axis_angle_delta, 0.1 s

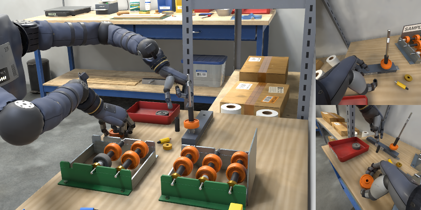R 431 76 18, -13 38 -92, 95 31 0, 48, tips 15 15 124, 24 78 126, 6 78 125, -10 40 66, -22 39 60. L 628 154 87, 5 -46 -89, -99 -10 -1, 26, tips 15 -18 125, 15 -75 126, 6 -44 69, -10 -41 62, -22 -40 55. Base. Camera 805 -1070 523, -19 92 -33, 98 18 -4

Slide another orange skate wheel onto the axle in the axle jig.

right position: 0.0 -0.1 -0.1; rotation: -0.06 1.00 0.06 0.3; gripper: 4.0; thumb: 0.0 0.4 0.0; index: 0.0 -0.6 0.0; middle: 0.0 -0.4 0.1; ring: 0.0 0.0 0.0; little: 0.0 0.0 0.0
left position: -0.8 0.7 -0.5; rotation: 0.07 0.18 -0.98 1.6; gripper: 2.7; thumb: 0.0 0.0 0.0; index: 0.0 -0.1 0.0; middle: 0.0 0.0 0.5; ring: 0.0 0.0 0.3; little: 0.1 0.0 0.1
base: 0.0 0.0 0.0
